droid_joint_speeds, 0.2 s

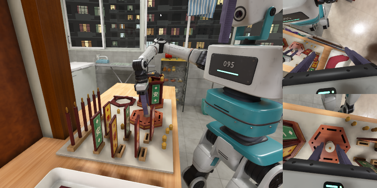R joints 115 54 -125 110 -71 75 -105, 392 -258 77, -16 7 -99, 47 88 -1, 54. L joints 160 36 -116 90 -35 110 -129, 330 201 455, 0 0 -100, 0 100 0, 128. Torso joints 365. Base. Camera 645 440 442, -28 -90 -34, -95 30 1

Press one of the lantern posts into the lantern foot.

[0.06, 0.01, 0.05, -0.01, 0.06, 0.09, -0.01, 0.58, 0.00, 0.00, 0.00, 0.00, 0.00, 0.00, 0.00, 0.00, 0.000, 0.000, 0.000, 0.00]
